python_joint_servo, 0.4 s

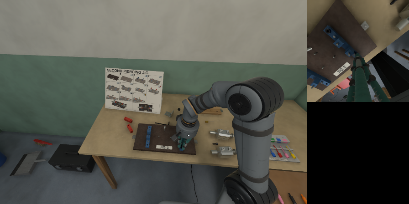R joints 39 -71 19 124 -11 43 20, 431 56 48, -1 1 -100, 0 -100 -1, 13. Torso joints 669. Base. Camera 24 176 711, 75 7 -66, 9 -100 0
arm.servo_j([0.683, -1.233, 0.323, 2.167, -0.185, 0.758, 0.341])
arm.gripper.move(0.013)
torso.move(0.669)
base.move(0.000, 0.000, 0.000)

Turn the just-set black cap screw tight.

arm.servo_j([0.663, -1.204, 0.316, 2.181, -0.173, 0.753, 0.745])
arm.gripper.move(0.000)
